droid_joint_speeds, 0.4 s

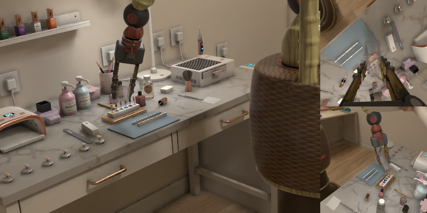R joints -10 20 42 88 -9 12 68, 649 98 120, 31 2 -95, 72 65 25, 38. Torso joints 263. Camera -446 1439 676, 54 -77 -34, -83 -55 -7

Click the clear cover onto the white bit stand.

[-0.08, 0.13, 0.06, -0.41, -0.72, 0.61, 1.20, 0.77, 0.000]
